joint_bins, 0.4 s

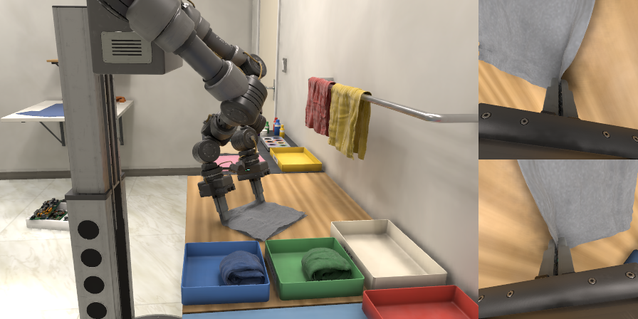R joints 49 -16 -128 79 -80 -46 152, 272 -21 24, 27 -21 -94, 74 -58 35, 3. L joints 57 25 -125 96 -20 -41 14, 391 136 24, 27 -20 -94, -74 58 -34, 3. Torso joints 941. Base. Camera 300 -1165 537, 1 96 -28, 100 -1 1

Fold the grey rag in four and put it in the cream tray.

129 128 128 130 127 128 128 64 129 129 128 129 128 129 127 64 128 128 128 128
